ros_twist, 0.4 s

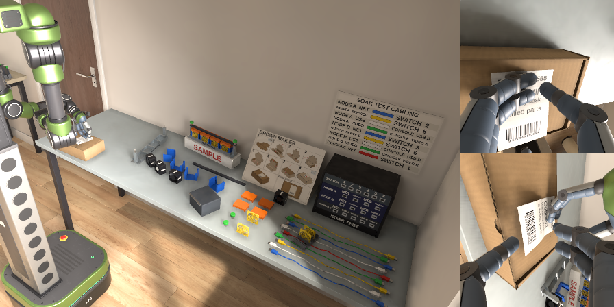R 338 115 120, 78 5 -62, 62 4 79, 43, tips 0 -31 145, 12 29 147, -12 29 147. L 441 113 91, 3 -38 -92, 5 -92 38, 4, tips 0 12 145, 12 -9 146, -12 -10 146. Base. Camera -670 -1455 1143, 75 40 -54, 51 -86 7

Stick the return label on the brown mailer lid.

right_twist: {linear: {x: -0.050, y: -0.086, z: 0.069}, angular: {x: 0.00, y: 0.00, z: 0.00}}
right_gripper: {position: 0.059}
right_thumb: {thumb_x: 0.000, thumb_y: -0.002, thumb_z: 0.000}
right_index: {index_x: 0.000, index_y: 0.003, index_z: 0.000}
right_middle: {middle_x: 0.000, middle_y: 0.002, middle_z: 0.000}
left_twist: {linear: {x: -0.039, y: 0.045, z: 0.011}, angular: {x: 0.00, y: 0.00, z: 0.00}}
left_gripper: {position: 0.028}
left_thumb: {thumb_x: 0.000, thumb_y: 0.000, thumb_z: 0.000}
left_index: {index_x: 0.000, index_y: -0.003, index_z: 0.000}
left_middle: {middle_x: 0.000, middle_y: 0.000, middle_z: 0.000}
cmd_vel: {linear: {x: 0.000, y: 0.000}, angular: {z: 0.000}}
